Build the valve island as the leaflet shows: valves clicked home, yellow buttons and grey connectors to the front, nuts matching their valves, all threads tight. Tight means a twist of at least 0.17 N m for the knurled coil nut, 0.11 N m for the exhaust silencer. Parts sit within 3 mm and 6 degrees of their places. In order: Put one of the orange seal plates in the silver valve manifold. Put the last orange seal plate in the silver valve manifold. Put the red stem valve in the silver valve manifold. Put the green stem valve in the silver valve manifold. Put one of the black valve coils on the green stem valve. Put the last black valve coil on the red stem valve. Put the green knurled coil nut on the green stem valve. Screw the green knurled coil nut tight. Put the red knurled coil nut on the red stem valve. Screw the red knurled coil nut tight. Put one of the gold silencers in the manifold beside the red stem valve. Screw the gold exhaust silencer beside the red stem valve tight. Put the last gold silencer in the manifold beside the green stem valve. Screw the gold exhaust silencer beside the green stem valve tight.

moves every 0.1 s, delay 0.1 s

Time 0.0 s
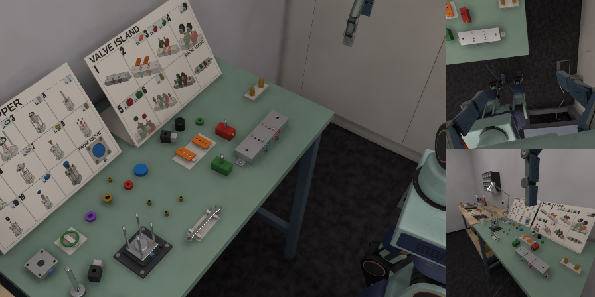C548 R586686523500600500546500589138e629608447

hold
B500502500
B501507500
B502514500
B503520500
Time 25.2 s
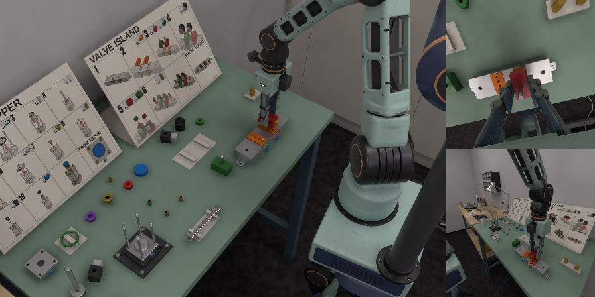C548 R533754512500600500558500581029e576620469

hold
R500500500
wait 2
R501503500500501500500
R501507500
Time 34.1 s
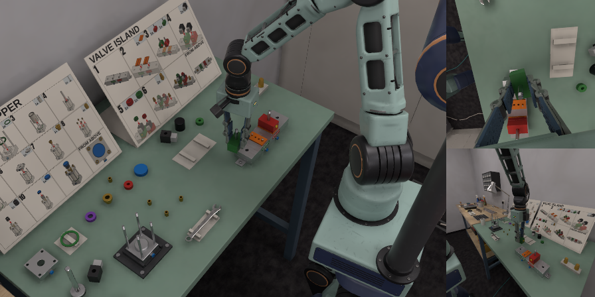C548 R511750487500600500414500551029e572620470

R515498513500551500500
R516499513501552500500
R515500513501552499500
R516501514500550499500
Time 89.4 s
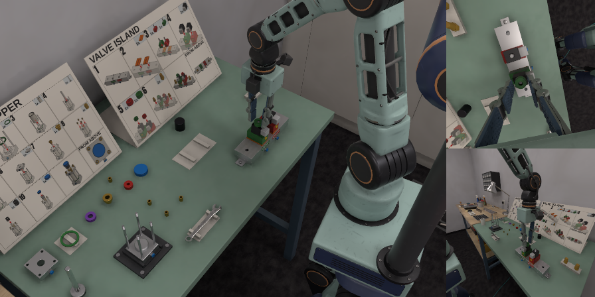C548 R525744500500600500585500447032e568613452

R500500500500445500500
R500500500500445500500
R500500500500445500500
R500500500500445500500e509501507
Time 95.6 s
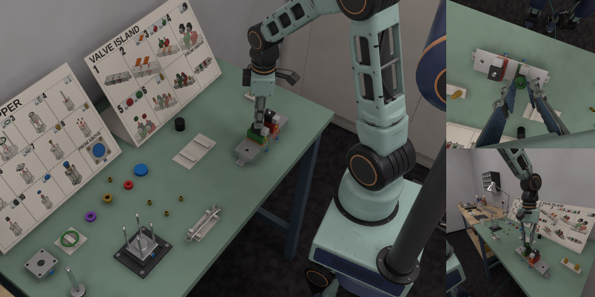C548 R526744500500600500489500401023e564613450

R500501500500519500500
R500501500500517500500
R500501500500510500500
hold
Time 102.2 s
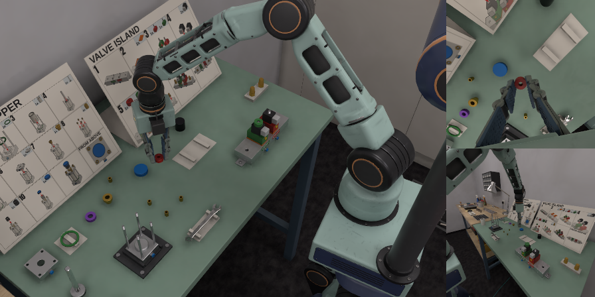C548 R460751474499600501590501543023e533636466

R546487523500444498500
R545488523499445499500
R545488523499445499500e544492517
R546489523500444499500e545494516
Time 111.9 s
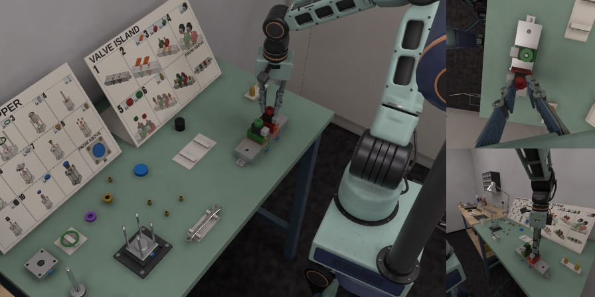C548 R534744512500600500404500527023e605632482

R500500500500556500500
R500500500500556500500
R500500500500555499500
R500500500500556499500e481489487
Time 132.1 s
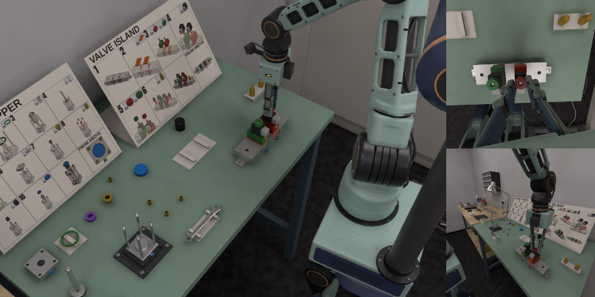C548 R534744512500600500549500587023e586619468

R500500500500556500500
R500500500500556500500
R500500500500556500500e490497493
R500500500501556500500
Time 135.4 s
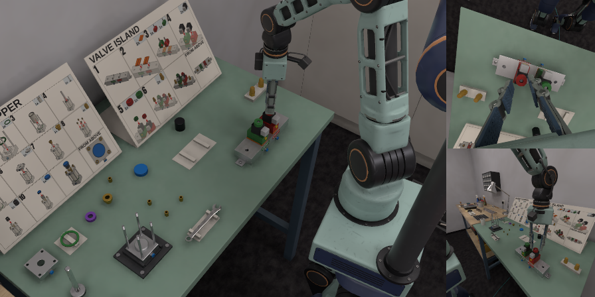C548 R534740514500600500507500400032e572615458

R499498525500450500500e509508522
R499500526500447500500e508510523
R498501525500447500500e508511523
R499502524500448500500e509512522
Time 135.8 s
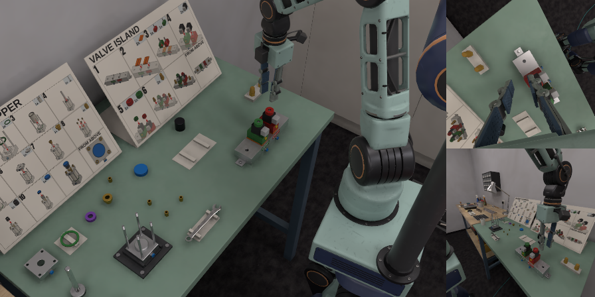C548 R533738524500600500567500426032e574618465

R500503523500447500500e510513522
R499504522500447500500e511514522
R499504522501447500500e511514522
R499505522501447500500e511516522
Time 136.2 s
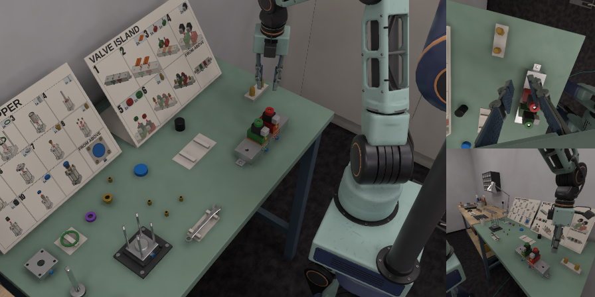C548 R533740534500600499600500497032e579623475

R499506522500447500500e511518522
R499506522500447500500e512519523
R499506522500447500500
R499507522500447500500
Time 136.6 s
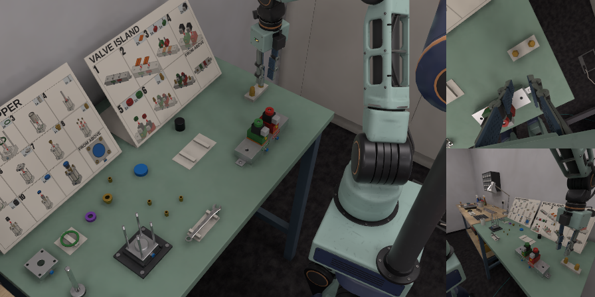C548 R532742545500600499564500577032e585634488

R499508522500447500500
R499509522501447500500e510525520
R499510522501447500500
R499512522500448500500
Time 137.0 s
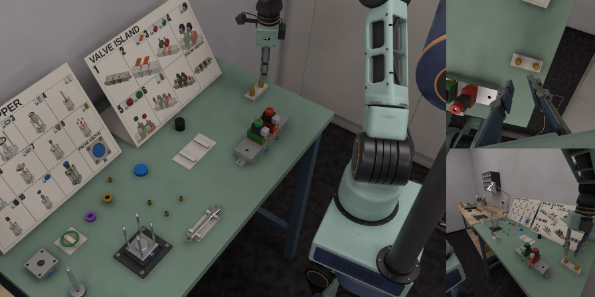C548 R532745553501600499499501600032e588642495

R499513521500450500500
R500514516500459500500
R500513511501469501500
R499510506501480501500e504512506
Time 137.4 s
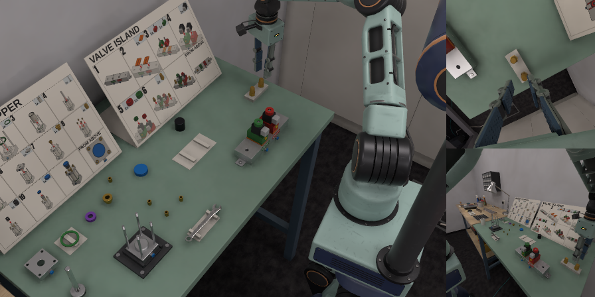C548 R531751562501600499433501575032e589653502

R500506502501489500500e503507504
R500504500
R500503499500499500500
R500502500
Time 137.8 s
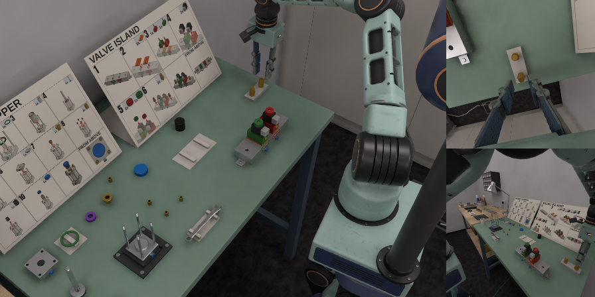C548 R531754564500600500419500559032e590657504

hold
hold
hold
R500505500
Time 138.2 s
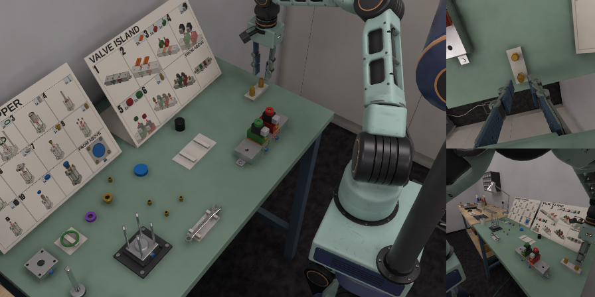C548 R531754564500600499419501559032e590657505

R500511500
R499519500
R499522501
R500518500
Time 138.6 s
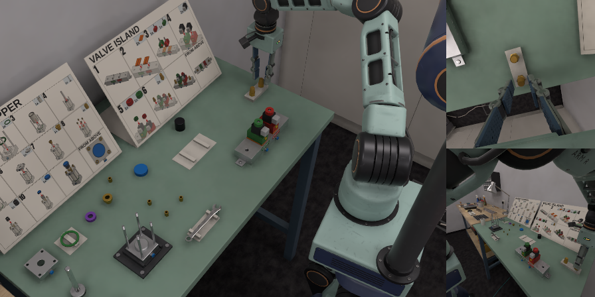C548 R531762564500600499419501559032e589660506

R500511500
R500505500501499500500
hold
hold
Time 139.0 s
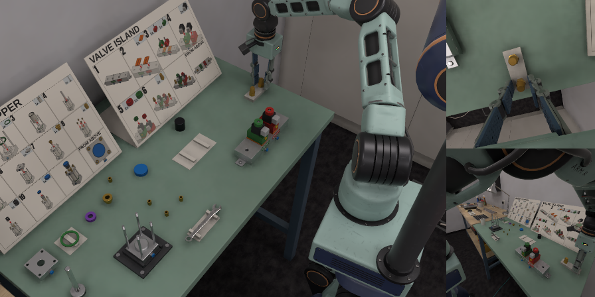C548 R531765564500600500419500558032e589661507

R500499500500500500480
hold
hold
hold
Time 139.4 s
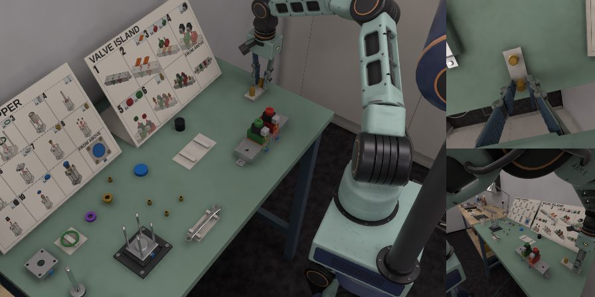C548 R531765564500600500419500558020e589661507

hold
hold
R500500500500500500492
hold
hold
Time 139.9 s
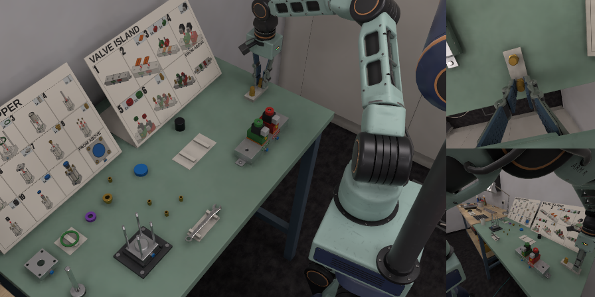C548 R531765564500600500419500558017e589661507

hold
hold
R500494500
R500486500
R501473498500499500500
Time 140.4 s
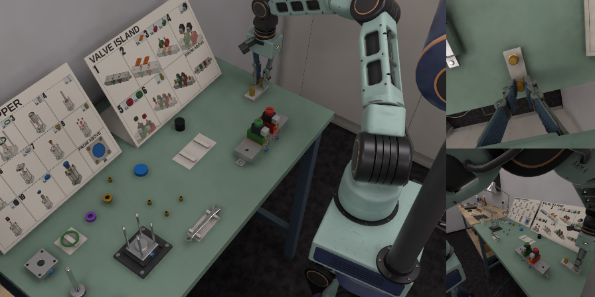C548 R531763564500600500419500558017e589661506

R502464493500495500500e509482490
R507463476500485500500
R512469458499475500500
R514475447499468500500
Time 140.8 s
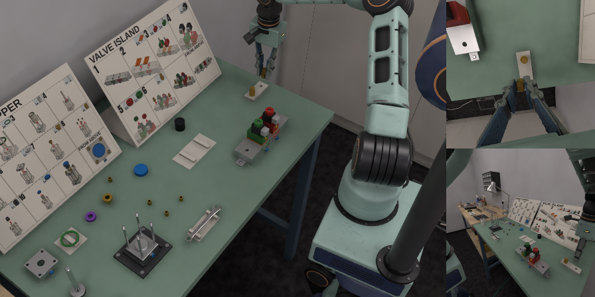C548 R533749557500600501411500545017e593652502

R515481444498466499500
R516486443498466499500e530478473
R515493445498469500500e529484475
R511512459498478500500e519496488
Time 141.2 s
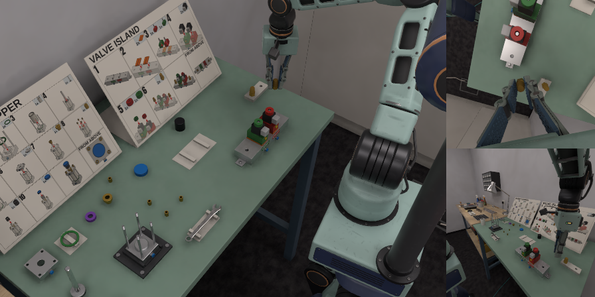C548 R540741533500600501400500497017e606639489

R505530475498487500500e508508504
R500535489499494500500e501513512
R499528496e498511511
R500518498500499500500e498507508
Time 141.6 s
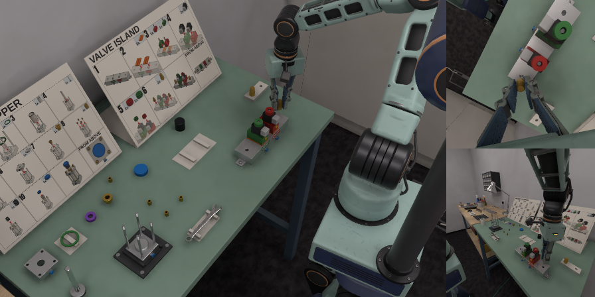C548 R542752523500600500402500479017e611639488

R500510500
R500505501
R500502500
R500501500
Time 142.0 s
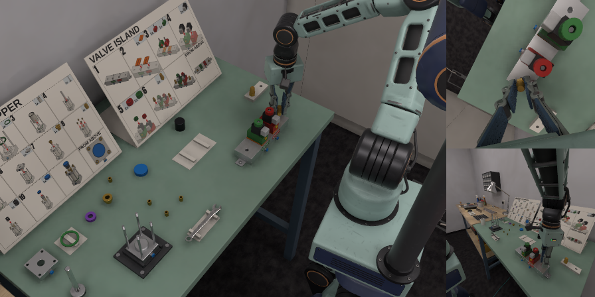C548 R542756523500600500402500479017e610642490

R500500500
hold
hold
R499503500
R498506499
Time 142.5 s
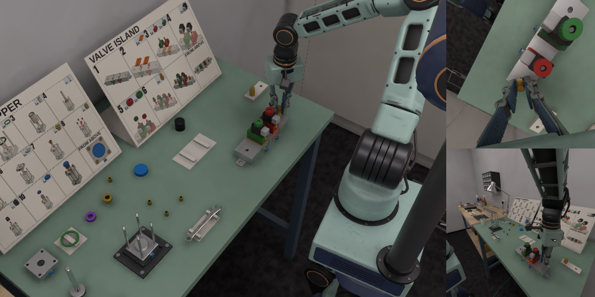C548 R542757523500600500402500479017e610642490

R498507499
R499506500
R500504500
hold
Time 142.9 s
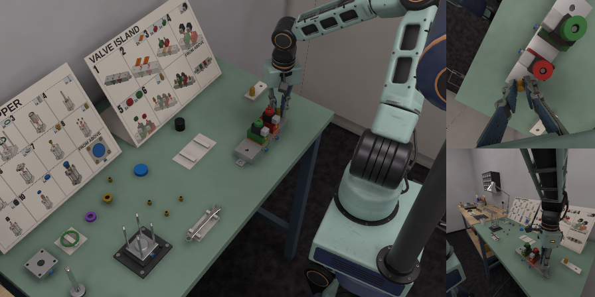C548 R542759523501600500402501479017e609643492

hold
R499501500500516501500
R499501500500532501500
R499501500500544501500
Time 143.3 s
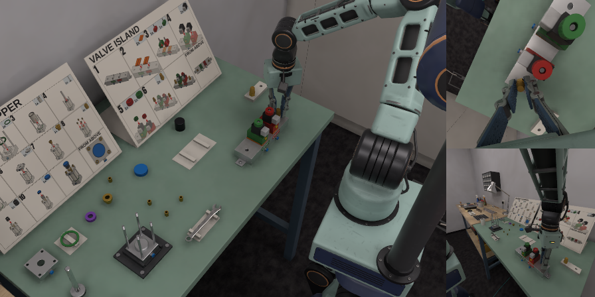C548 R542759523500600500400500495017e607641490

R499501500500552500500e485487493
R499501500500556500500
R499501500500556500500
R499501500500556500500
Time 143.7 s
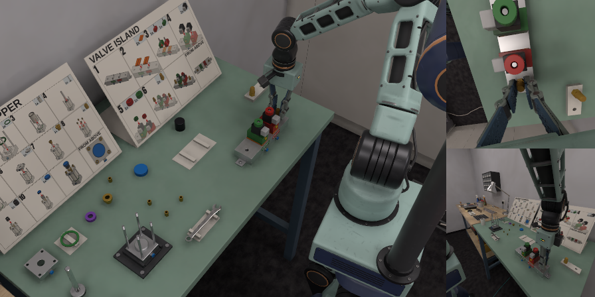C548 R541759523500600500419500558017e602636488

R499501500500557500500e482488492
R499501500500556500500
R499501500500556501500
R499501500500555501500
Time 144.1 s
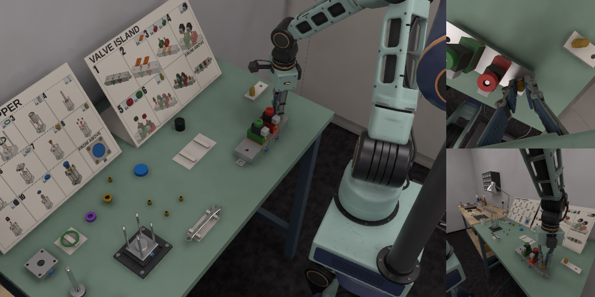C548 R541759523500600500491500600017e594630484

R499501500500556500500
R499501500500556500500e483494493
R499501500500557500500
R500501500500556500500
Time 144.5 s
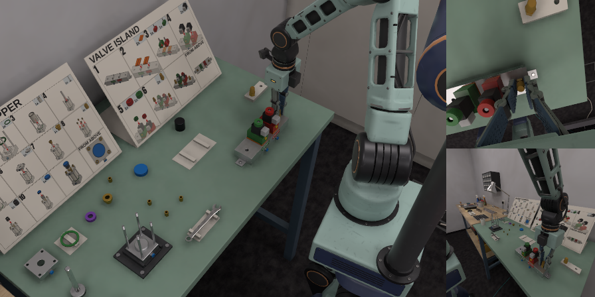C548 R541759523500600500569500572017e586626480

R500501500500555501500
R500501500500556501500
R499501500500555500500
R499500499500556500500e485497494
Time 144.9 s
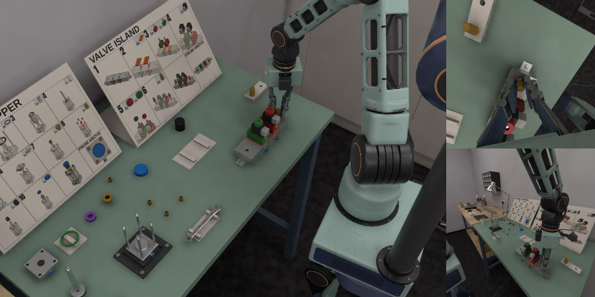C548 R542759523500600500599500486017e575624475

R499500499500556500500
R500500499500556501500
R500500499500556501500
R499500499500556500500
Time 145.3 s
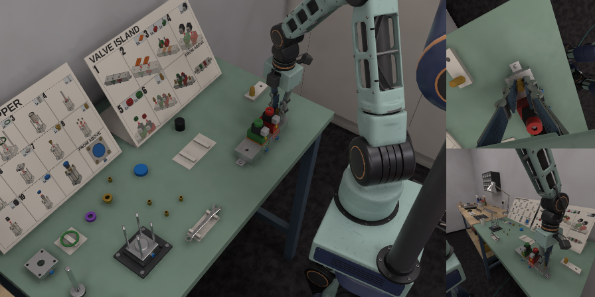C548 R542759523500600500554500416017e569623472

R499500499500554500500e486500495
R499500500500548500500
R499500500500538500500
R499500500500521500500
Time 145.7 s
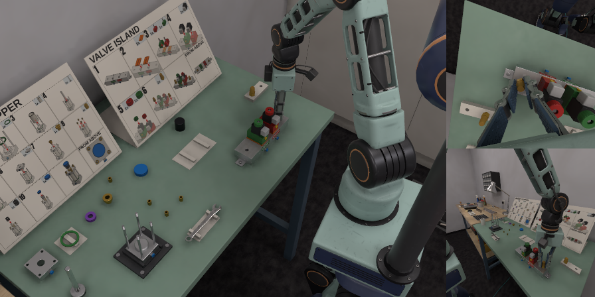C548 R542760523500600500488500401017e564622471

R499500500500507500500
hold
hold
R500500500500499500514
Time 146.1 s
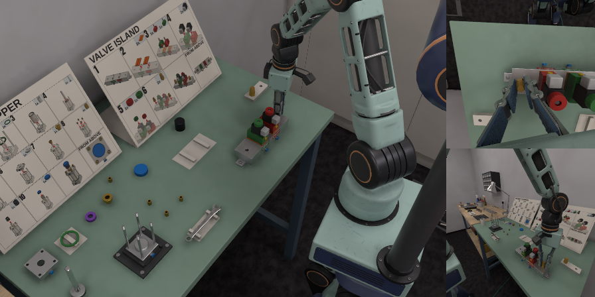C548 R542760523501600500468500405017e563622470

R500500500500499500509
hold
hold
R500500500500497500500
